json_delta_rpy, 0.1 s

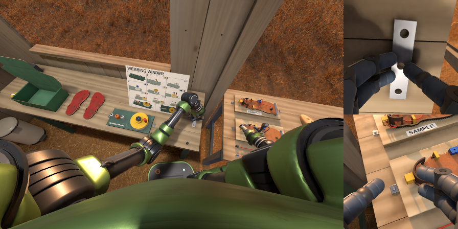R 321 -479 941, 65 -41 -64, -53 -85 0, 37, tips 0 -28 146, 12 26 147, -12 27 146. L 451 -197 823, 0 0 -100, -33 -94 0, 8, tips 0 12 145, 12 -13 147, -12 -13 147. Base. Head -4 62. Camera 97 -6 1584, 47 -3 -88, -7 -100 0

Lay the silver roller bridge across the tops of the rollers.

{"left": {"position": {"x": -0.1, "y": 0.1, "z": 0.9}, "grip": 0.00}}
